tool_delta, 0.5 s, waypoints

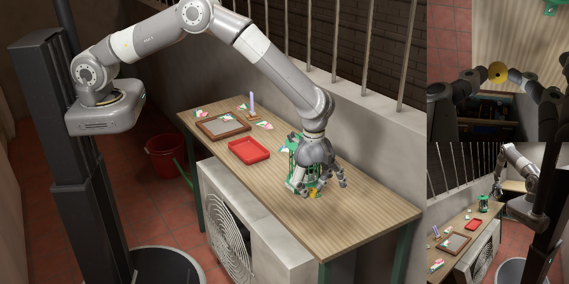R 222 748 976, 0 100 0, 87 0 49, 26, tips 0 -26 175, 30 96 176, 0 23 177, -30 95 177. Base. Camera 883, -5 50 87, 100 10 0

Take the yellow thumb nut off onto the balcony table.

R520494593500499523486t500512496i500500500m500480493r500500500 B500500500
